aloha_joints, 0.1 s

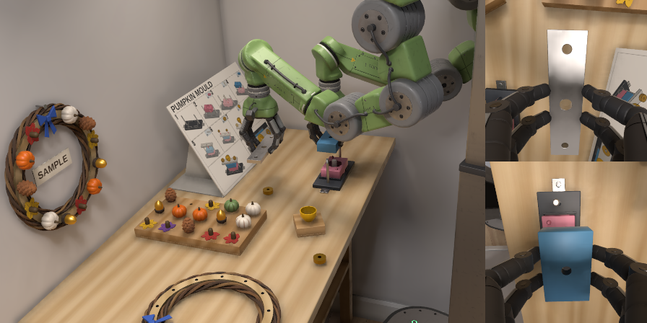R joints -35 -32 72 73 118 149 136, 366 -4 116, 1 -1 -100, 96 29 1, 51, tips 18 -33 146, 18 34 146, -18 34 146, -18 -33 146. L joints -3 -20 72 64 111 158 -46, 467 175 145, 0 0 -100, 94 33 0, 34, tips 18 25 146, 18 -25 146, -18 -25 146, -18 25 146. Torso joints 739. Base. Camera -492 1274 818, 62 -65 -44, -75 -65 -9
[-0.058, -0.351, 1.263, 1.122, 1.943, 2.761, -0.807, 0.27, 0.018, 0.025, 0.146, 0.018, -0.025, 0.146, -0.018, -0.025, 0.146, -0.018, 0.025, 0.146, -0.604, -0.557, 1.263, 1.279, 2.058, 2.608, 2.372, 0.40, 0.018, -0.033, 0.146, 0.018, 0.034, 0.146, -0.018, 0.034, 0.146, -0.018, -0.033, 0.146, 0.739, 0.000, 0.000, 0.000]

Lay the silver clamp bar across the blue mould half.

[-0.009, -0.388, 1.181, 1.213, 2.004, 2.677, -0.822, 0.15, 0.019, 0.008, 0.140, 0.018, 0.000, 0.137, -0.018, -0.002, 0.138, -0.018, 0.001, 0.138, -0.636, -0.578, 1.213, 1.303, 2.149, 2.503, 2.490, 0.28, 0.018, -0.020, 0.143, 0.018, 0.015, 0.142, -0.018, 0.014, 0.142, -0.018, -0.014, 0.142, 0.735, 0.000, 0.000, 0.000]
